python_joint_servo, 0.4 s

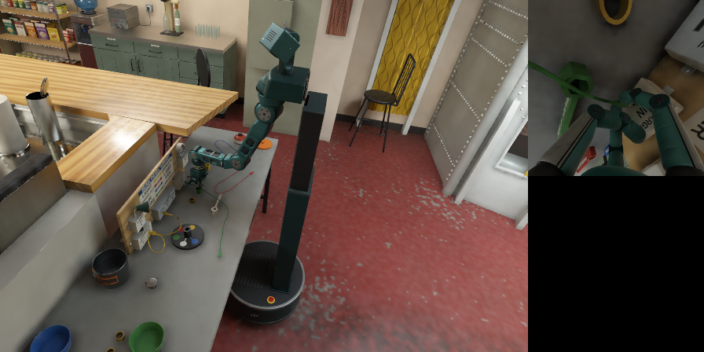R joints 11 16 71 -2 -97 -12, 517 -75 40, 50 1 -86, 86 2 50, 20, tips 0 29 103, 12 7 148, -12 7 147. Torso joints 754. Base. Camera -126 1289 1269, 12 -78 -61, -97 -21 8
arm.servo_j([0.197, 0.283, 1.248, -0.038, -1.696, -0.217])
arm.gripper.move(0.020)
arm.move_thumb(0.000, 0.029, 0.103)
arm.move_index(0.012, 0.007, 0.148)
arm.move_middle(-0.012, 0.007, 0.147)
torso.move(0.754)
base.move(0.000, 0.000, 0.000)

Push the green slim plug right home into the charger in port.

arm.servo_j([0.192, 0.315, 1.186, -0.041, -1.660, -0.210])
arm.gripper.move(0.006)
arm.move_index(-0.001, -0.001, 0.140)
arm.move_middle(0.001, -0.001, 0.139)
